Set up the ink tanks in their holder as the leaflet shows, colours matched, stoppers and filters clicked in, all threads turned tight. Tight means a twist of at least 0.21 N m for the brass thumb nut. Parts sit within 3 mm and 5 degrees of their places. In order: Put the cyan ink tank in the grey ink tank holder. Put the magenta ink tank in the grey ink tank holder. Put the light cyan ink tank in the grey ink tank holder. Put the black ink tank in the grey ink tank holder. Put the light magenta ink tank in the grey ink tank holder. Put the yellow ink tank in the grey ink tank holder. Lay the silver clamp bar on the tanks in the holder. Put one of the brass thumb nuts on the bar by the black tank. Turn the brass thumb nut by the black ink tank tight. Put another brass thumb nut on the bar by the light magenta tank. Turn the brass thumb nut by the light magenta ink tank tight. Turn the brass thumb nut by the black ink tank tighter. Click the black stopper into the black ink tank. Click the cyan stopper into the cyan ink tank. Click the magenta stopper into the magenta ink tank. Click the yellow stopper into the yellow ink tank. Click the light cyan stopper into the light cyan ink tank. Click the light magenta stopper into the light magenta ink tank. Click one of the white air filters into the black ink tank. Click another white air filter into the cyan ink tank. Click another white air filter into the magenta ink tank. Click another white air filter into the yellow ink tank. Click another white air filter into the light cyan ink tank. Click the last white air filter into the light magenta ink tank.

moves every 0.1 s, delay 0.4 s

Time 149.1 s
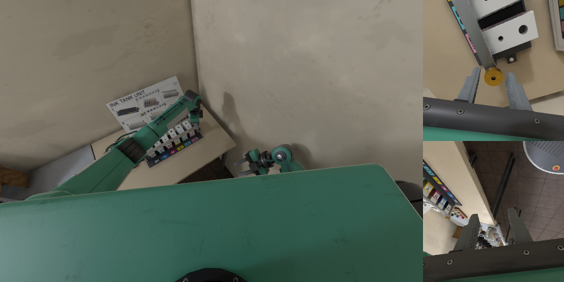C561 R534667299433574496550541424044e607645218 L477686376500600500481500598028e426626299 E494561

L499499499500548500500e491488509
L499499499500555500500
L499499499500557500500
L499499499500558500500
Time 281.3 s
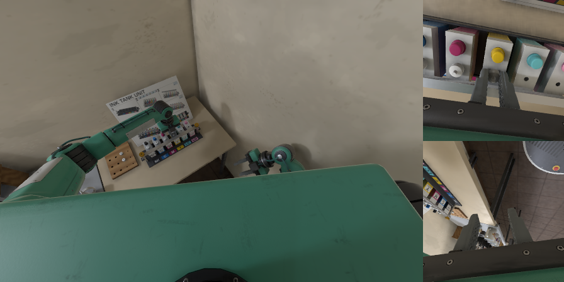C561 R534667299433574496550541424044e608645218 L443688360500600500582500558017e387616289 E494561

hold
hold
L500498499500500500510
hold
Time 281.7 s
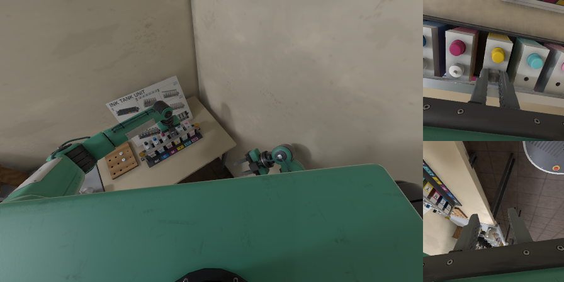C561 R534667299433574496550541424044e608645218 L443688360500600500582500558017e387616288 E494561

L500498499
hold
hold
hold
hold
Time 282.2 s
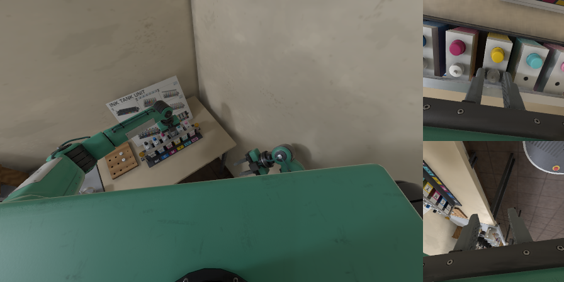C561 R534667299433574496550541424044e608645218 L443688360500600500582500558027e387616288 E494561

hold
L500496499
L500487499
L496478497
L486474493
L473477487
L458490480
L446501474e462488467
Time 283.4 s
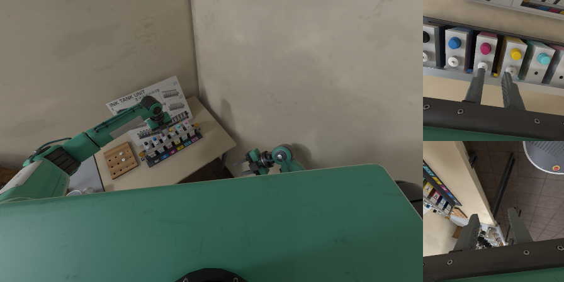C561 R534667299433574496550541424044e607645218 L428678353500600500582500558027e371609278 E494561

L444503474
L443505473
L444508473
L449515475
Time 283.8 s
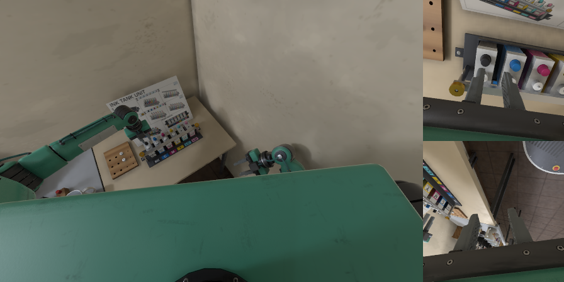C561 R534667299433574496550541424044e608645218 L403680341501600501582499558027e357602261 E494561

L459529480
L473537486
L487533493500500500500e504509503
L496521498
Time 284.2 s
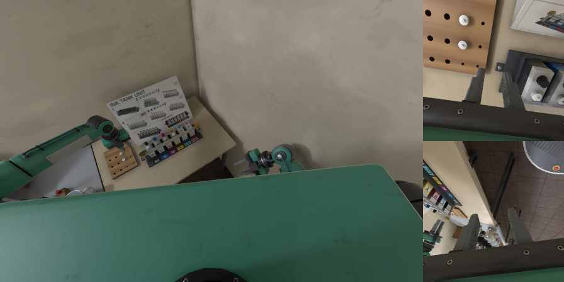C561 R534667299433574496550541424044e608645219 L382682331501600501582499558027e351595250 E494561

L500508500
hold
hold
hold
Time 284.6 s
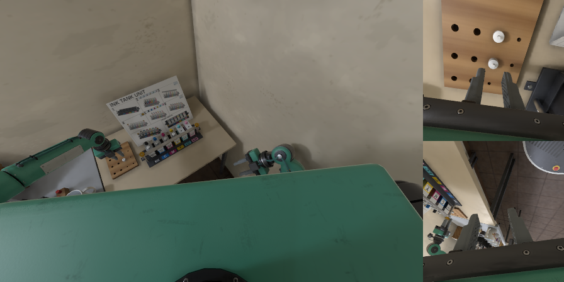C561 R534667299433574496550541424044e608645219 L368697325501600501582499558027e351597246 E494561

L501499499
hold
L502499500
hold
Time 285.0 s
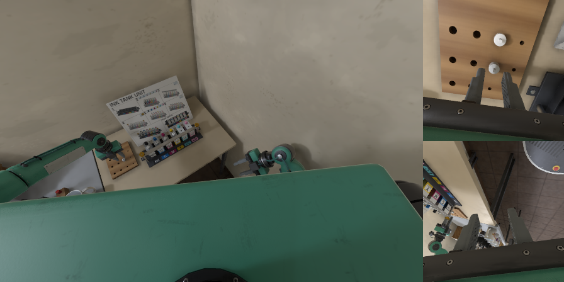C561 R534667299433574496550541424044e608645219 L368698325501600501582499558027e351597246 E494561

L502498499
hold
hold
L501505500
L501511500
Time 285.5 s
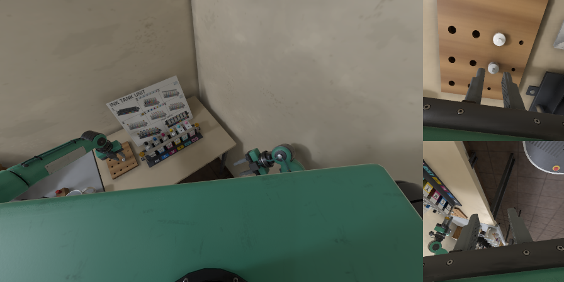C561 R534667299433574496550541424044e608645219 L369698325501600501582499558027e351597246 E494561

L501513499
L500511499
L501510499
L501508499
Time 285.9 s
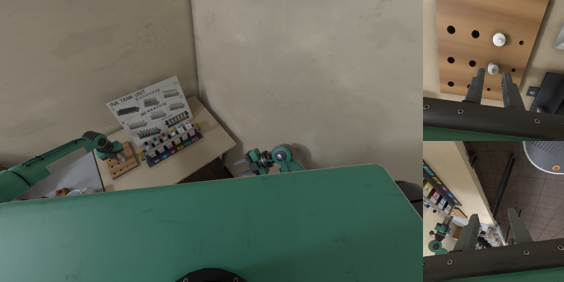C561 R534667299433574496550541424044e608645219 L369701325501600501582499558027e352599247 E494561

L501504499
hold
hold
hold
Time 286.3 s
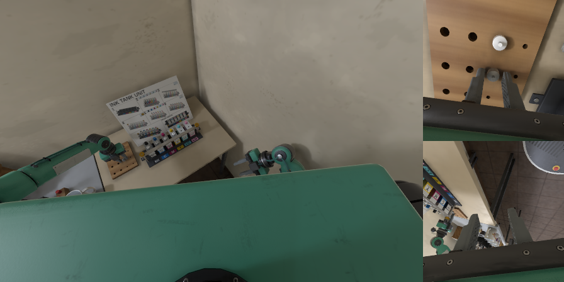C561 R534667299433574496550541424044e608645219 L369706325501600501582499558027e353602248 E494561

L500499499499500500474
hold
hold
hold
L501494500
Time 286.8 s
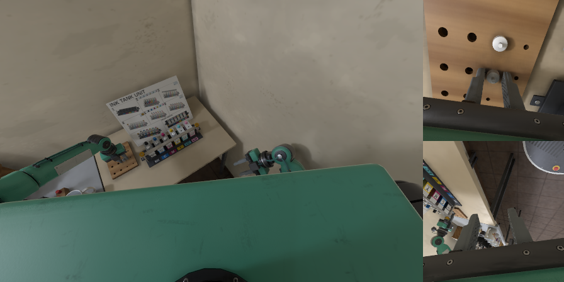C561 R534667299433574496550541424044e608645219 L368706325501600500582499558018e353602248 E494561

L502485500
L507479507
L515477519
L526476532
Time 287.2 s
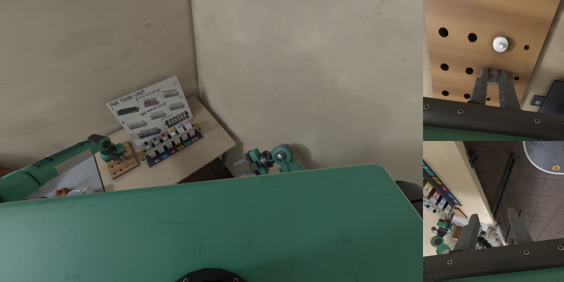C561 R534667299433574496550541424044e608645219 L369706325501600500582499558017e353602248 E494561

L533476540
L538476542
L542477540
L546478537501500501500e522506537
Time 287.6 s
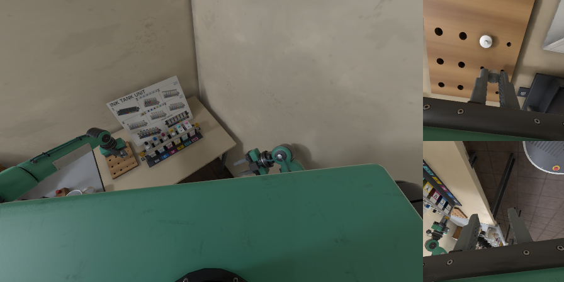C561 R534667300433574496550541424044e608645219 L375696333501600500582499558017e354601253 E494561

L549480533e524505537
L552482530e526507536
L556485526e529508535
L558487521e530507532
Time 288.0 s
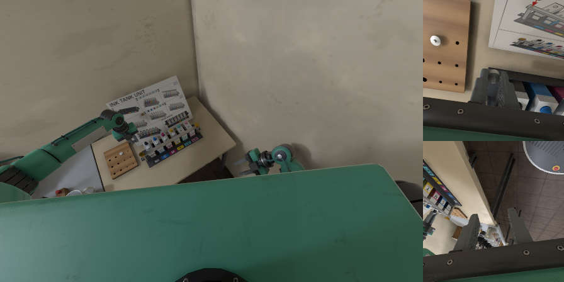C561 R534667299433574496550541424044e608645218 L392687351501600500582499558017e363605268 E494561

L558489516
L561491512
L562494507
L560497503
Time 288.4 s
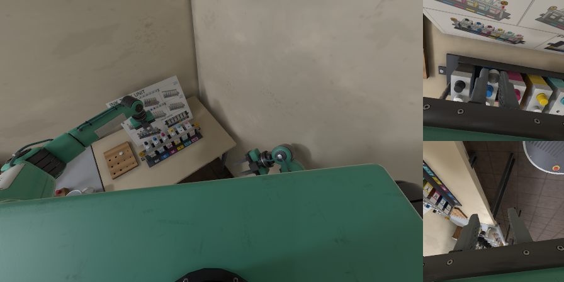C561 R534667299433574496550541424044e608645218 L416681363501600500582500558017e374608283 E494561

L553500500e531506519
L540506499
L521512499
L508513498
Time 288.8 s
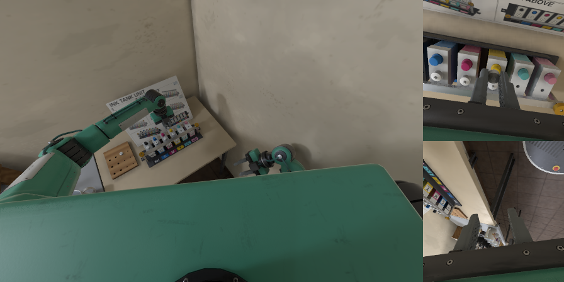C561 R534667299433574496550541424044e607645218 L442679368501600500582500558017e389612293 E494561

hold
L500501499
L500499499
hold
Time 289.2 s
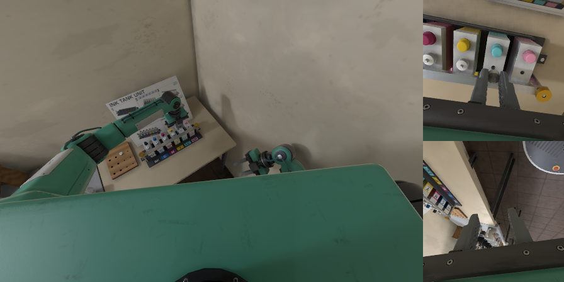C561 R533667299433574496550541424044e607645218 L453683368501600500582500558017e395614297 E494561

hold
hold
L498499499
hold
hold
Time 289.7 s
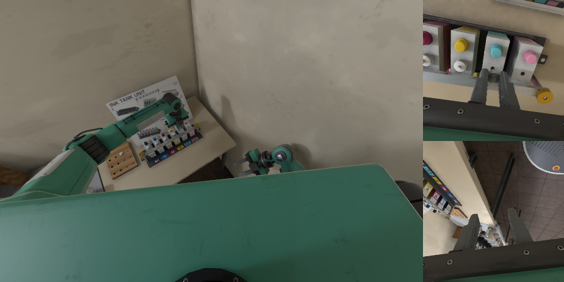C561 R534667299433574496550541424044e607645218 L454683368501600500582499558017e396615296 E494561

L500499498
hold
hold
L500502499
L500504499
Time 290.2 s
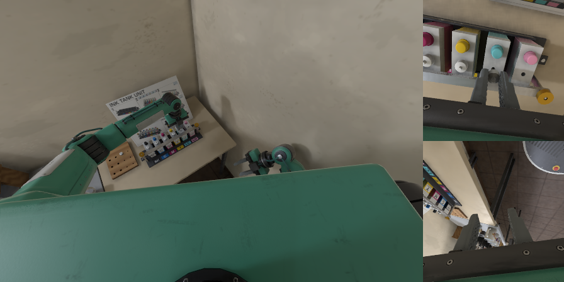C561 R534667299433574496550541424044e607645218 L453683368501600500582499558017e396615296 E494561

L500505498
L501504498
L501504499
L500505499
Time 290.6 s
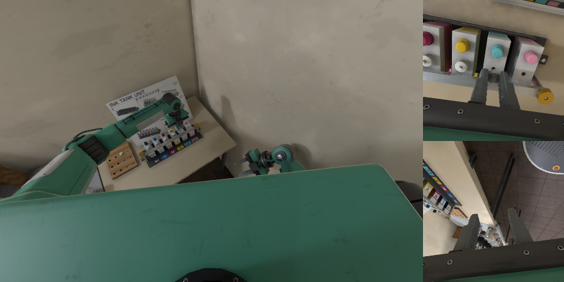C561 R534667299433574496550541424044e607645218 L453684367501600500582499558017e396615296 E494561

L500505499
L500505499
L500505499
L500505499
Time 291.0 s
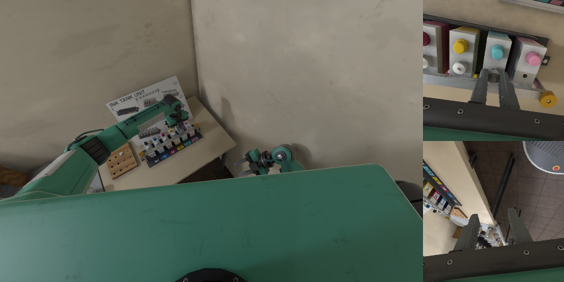C561 R534667299433574496550541424044e607645218 L454686367501600500582499558017e397616296 E494561

L500506498
L500509498
L500511498
L500499499500500500500
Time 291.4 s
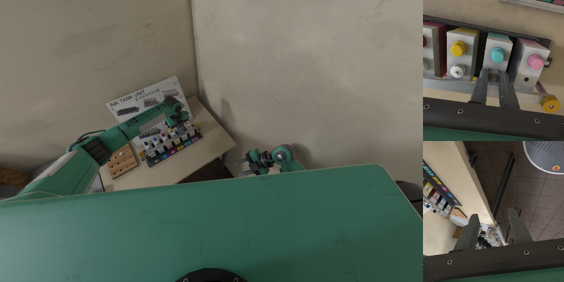C561 R534667299433574496550541424044e607645218 L454688368501600500582499558017e398617296 E494561

hold
hold
hold
hold
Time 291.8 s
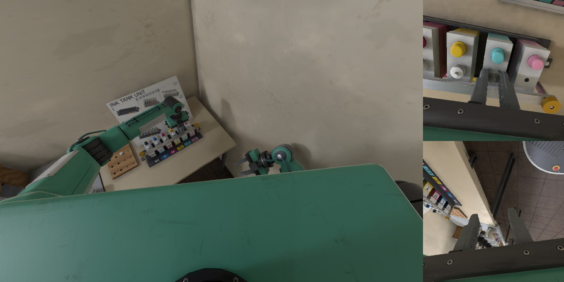C561 R534667300433574496550541424044e607646219 L453689368501600500582499558017e398617297 E494561

hold
L501498498
L501497498
hold
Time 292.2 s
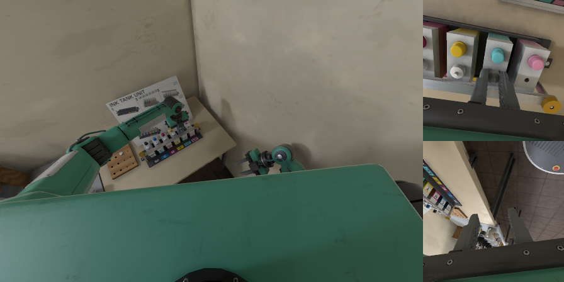C561 R534667299433574496550541424044e607645218 L454689368501600500582499558017e398617296 E494561

hold
L500498498
hold
hold
hold
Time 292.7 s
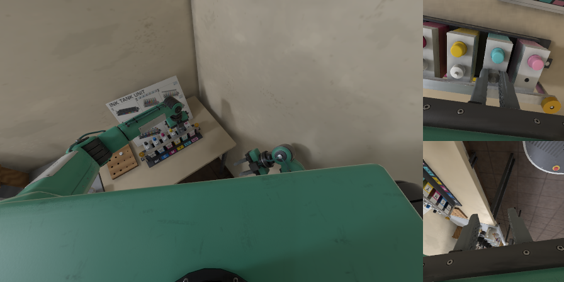C561 R534667299433574496550541424044e608645218 L454689367501600501582499558017e398617295 E494561

L500498498500500500510
hold
L500498499
hold
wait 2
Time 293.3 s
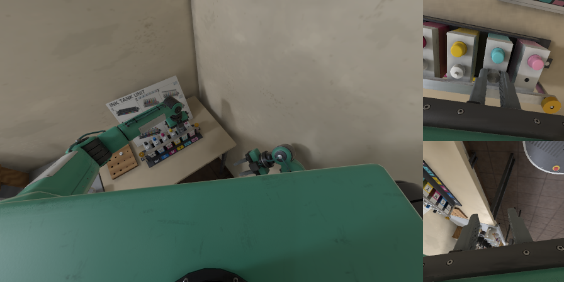C561 R534667299433574496550541424044e608645218 L454689367501600501582499558027e397617295 E494561

hold
L500492499
L499482499
L492475498
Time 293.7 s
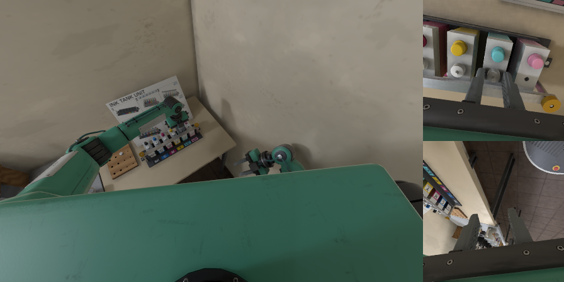C561 R534667299433574496550541424044e607645218 L454688367501600500582499558027e397617295 E494561

L482472497
L465481496
L450492495499500500500
L441501492e466490480
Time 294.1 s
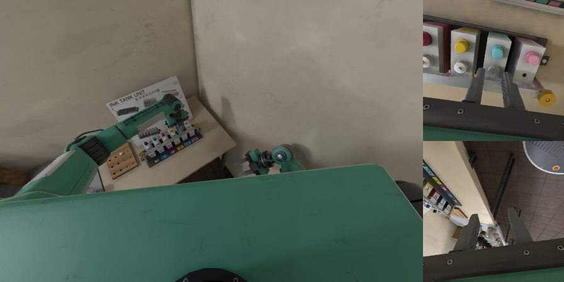C561 R534667299433574496550541424044e607645218 L452682367501600501582499558027e395615295 E494561

L441504489e466490477
L441506487e469491474
L442508485e472492473
L442510482e473492473
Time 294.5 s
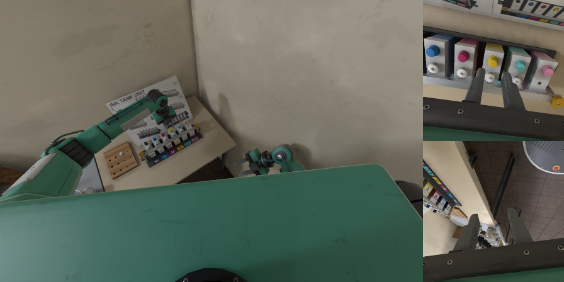C561 R534667299433574496550541424044e608645218 L433677365500600500582500558027e382610289 E494561

L444512480
L444514478500500500500
L446516477
L448517475
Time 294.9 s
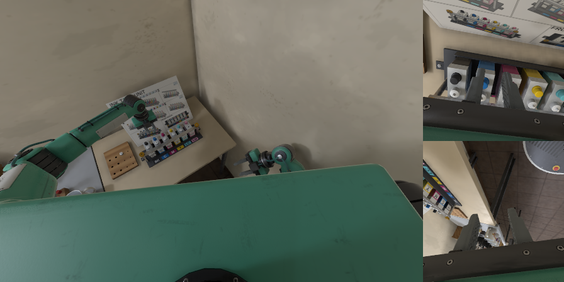C561 R534667299433574496550541424044e608645218 L407681358500600500582500558027e369607277 E494561

L450518473500500500500
L452520472
L455520472500500500500e489493480
L466516477
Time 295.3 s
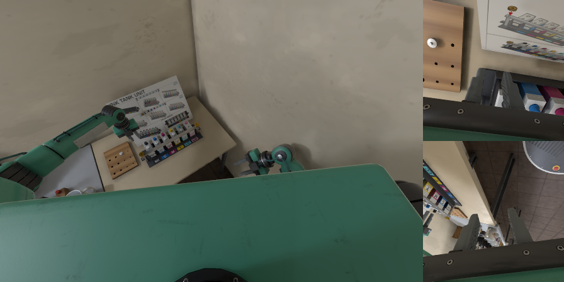C561 R534667299433574496550541424044e608645218 L383688348500600500582500558027e360604264 E494561

L478510485
L489505491
hold
hold
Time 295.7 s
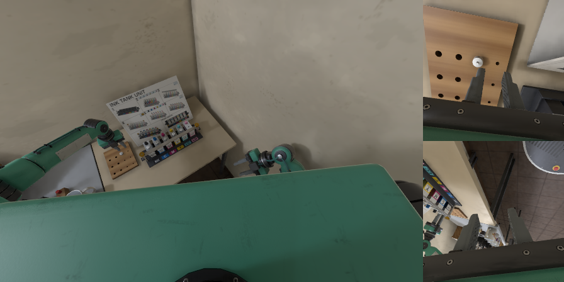C561 R534667299433574496550541424044e608645219 L364697337501600500582499558027e355601255 E494561

hold
hold
hold
L502498500
hold
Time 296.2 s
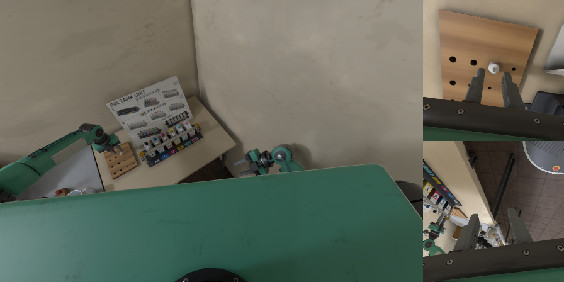C561 R534667299433574496550541424044e608645219 L361698335501600500582499558027e354601253 E494561

hold
L501499499
hold
L501501499
L501507499
L501512499
L501513499
L501512499
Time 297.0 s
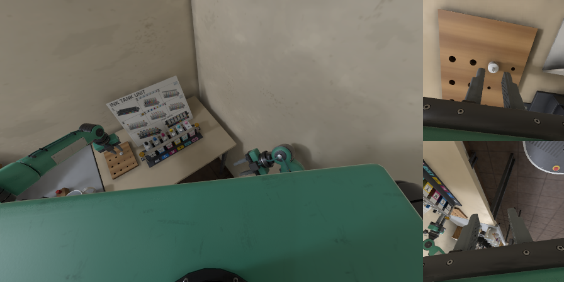C561 R534667299433574496550541424044e608645219 L361698335501600500582499558027e355601253 E494561

L501510498
L501507498
hold
L501500500
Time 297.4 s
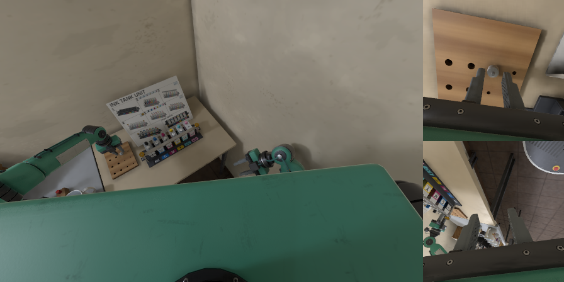C561 R534667299433574496550541424044e608645218 L361704335501600500582500558027e357605254 E494561

hold
hold
L501498499500500500473
hold
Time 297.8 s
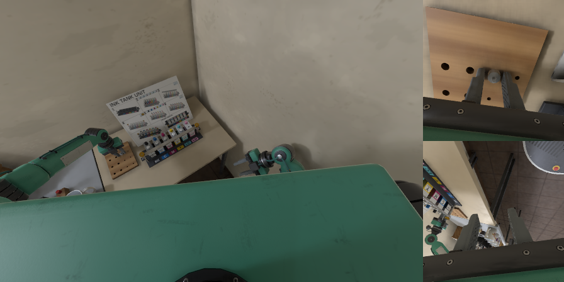C561 R534667299433574496550541424044e608645218 L361707335501600500582500558027e357606255 E494561

hold
hold
L501495500
L501486500
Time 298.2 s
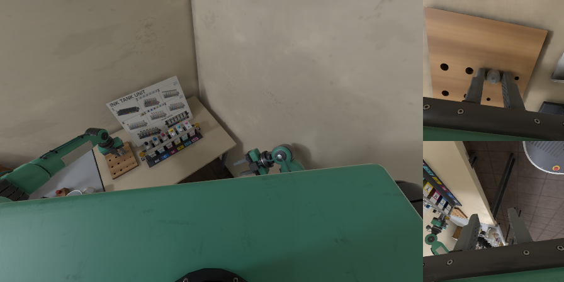C561 R534667299433574496550541424044e608645218 L361707335501600500582499558018e357606255 E494561

L504474501
L511462506
L523459514
L538468523e505497519
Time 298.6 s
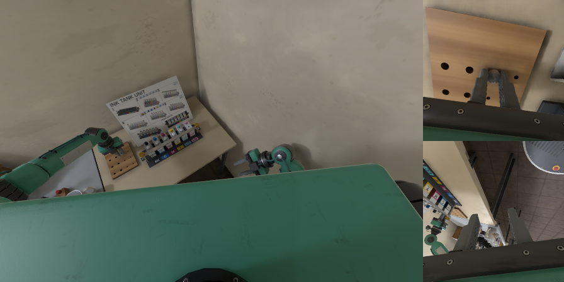C561 R534667299433574496550541424044e608645218 L361704335501600500582500558018e357605254 E494561

L548479529e513505528
L553484531e518510532
L554487529e521511532
L556488526
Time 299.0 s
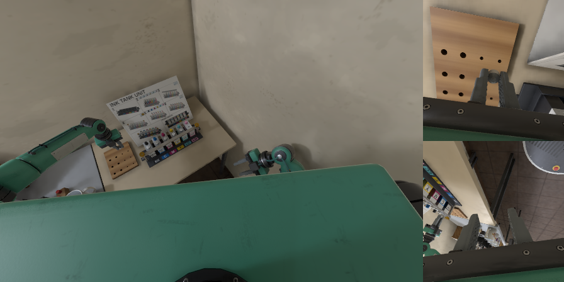C561 R534667299433574496550541424044e608645219 L371689342501600500582499558017e355600257 E494561

L557488524
L557490523
L559491521501500500500
L559492520e532507532
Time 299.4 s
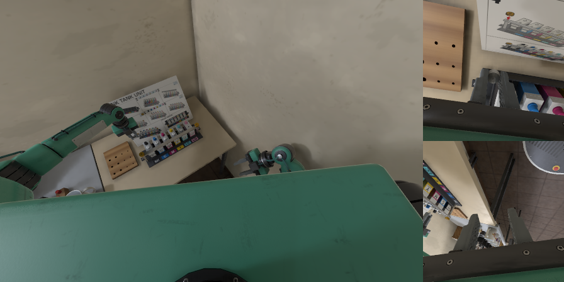C561 R534667299433574496550541424044e608645218 L394683355501600500582499558017e364605271 E494561

L560493518e534505532
L560494516
L561496513
L561496512
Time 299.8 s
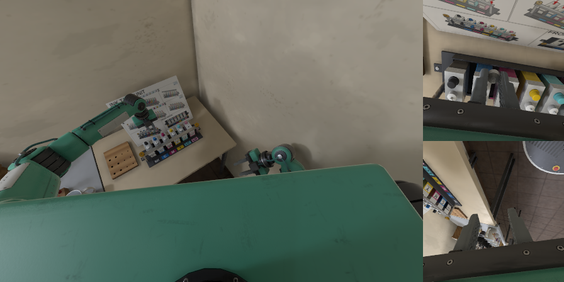C561 R534667299433574496550541424044e608645218 L420680365501600500582499558017e377609284 E494561

L559498510
L554500508e540502521
L542504505
L523510502
